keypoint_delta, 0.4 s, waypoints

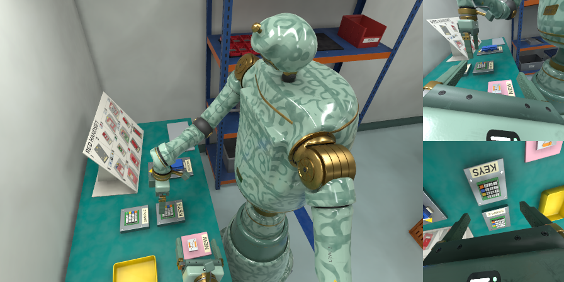R -177 835 593, -13 99 -11, 21 -8 -97, 110. L -33 804 401, -23 16 96, 92 36 16, 110. Base. Camera 1748, 1 67 74, 100 -2 0

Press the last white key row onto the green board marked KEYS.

R524477520455497463461469468 L500500500
